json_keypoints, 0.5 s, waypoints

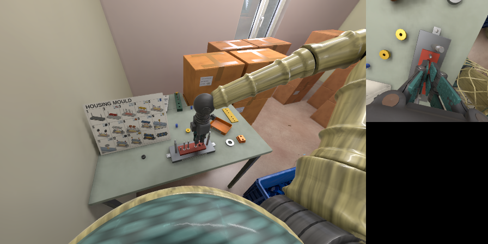R 483 -187 94, 0 0 -100, -100 -5 0, 6. Base. Head -13 46. Camera 129 -19 623, 68 -16 -72, -23 -97 0
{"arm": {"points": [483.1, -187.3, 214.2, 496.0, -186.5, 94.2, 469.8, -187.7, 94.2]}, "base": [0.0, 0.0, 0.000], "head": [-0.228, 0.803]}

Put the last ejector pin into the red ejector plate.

{"arm": {"points": [483.8, -186.2, 217.6, 505.1, -185.8, 97.6, 461.8, -187.8, 97.7]}}
